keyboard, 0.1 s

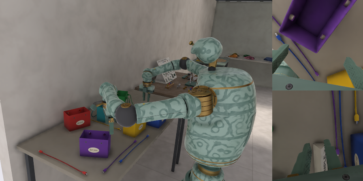R 114 570 1514, 3 100 6, 90 0 -43, 26. L -113 548 1003, 5 100 1, -30 1 95, 110. Base. Camera 688, 2 31 95, 100 -6 0

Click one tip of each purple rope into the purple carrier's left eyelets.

R> d18 f6 w21 i1 L> d18 f9 w11 i1 q6
